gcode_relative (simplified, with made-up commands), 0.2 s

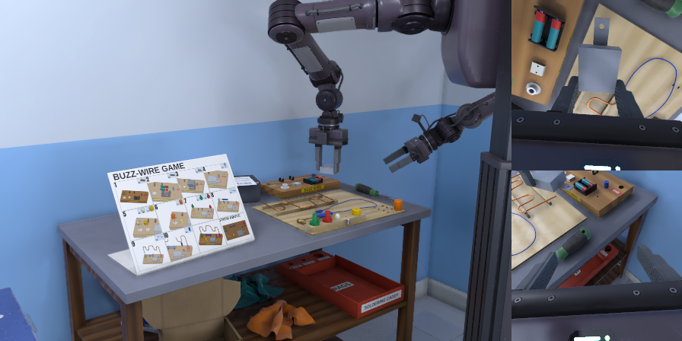R 447 186 88, 1 84 -55, 100 -1 0, 110. L 337 397 99, -1 0 -100, -51 -86 1, 48. Base. Camera -1231 496 459, 97 8 -23, 8 -100 0

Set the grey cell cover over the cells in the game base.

T2 G91 G1 X37.2 Y28.2 Z-13.4 A-0.3 B0.0 C-10.1 S44.8
